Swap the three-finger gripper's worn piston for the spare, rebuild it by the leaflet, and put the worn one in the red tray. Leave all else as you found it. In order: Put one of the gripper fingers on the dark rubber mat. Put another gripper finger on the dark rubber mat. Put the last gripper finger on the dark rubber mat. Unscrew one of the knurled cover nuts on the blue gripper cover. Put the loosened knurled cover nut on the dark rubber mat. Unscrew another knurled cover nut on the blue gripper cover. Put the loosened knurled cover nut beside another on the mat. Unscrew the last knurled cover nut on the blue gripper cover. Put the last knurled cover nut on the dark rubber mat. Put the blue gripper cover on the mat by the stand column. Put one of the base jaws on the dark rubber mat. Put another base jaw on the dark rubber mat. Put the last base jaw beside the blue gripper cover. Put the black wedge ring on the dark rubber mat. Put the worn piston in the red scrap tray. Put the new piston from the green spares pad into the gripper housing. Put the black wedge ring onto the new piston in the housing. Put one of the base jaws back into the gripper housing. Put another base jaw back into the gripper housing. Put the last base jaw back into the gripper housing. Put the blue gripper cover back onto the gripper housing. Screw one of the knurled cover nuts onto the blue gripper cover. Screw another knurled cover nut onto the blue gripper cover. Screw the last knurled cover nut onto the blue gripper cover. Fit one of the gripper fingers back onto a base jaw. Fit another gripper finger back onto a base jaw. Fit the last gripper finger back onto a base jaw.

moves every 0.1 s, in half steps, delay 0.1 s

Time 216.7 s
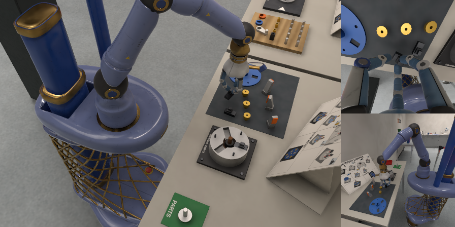C552 R555720457500600499432499427018t500475646i511506648m489506647e492611440

R500540502
R498522498
hold
hold
hold
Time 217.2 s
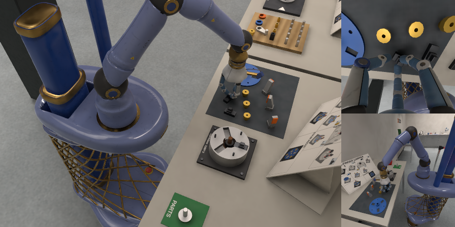C552 R555727458500600499430499429018t500475646i511506648m489506647e495613441

Ri512507500m487507500
Ri511506498m489506498
Rm489506498
R500500500i508504500m491505500
Ri502502501m497502501
Rm500500501
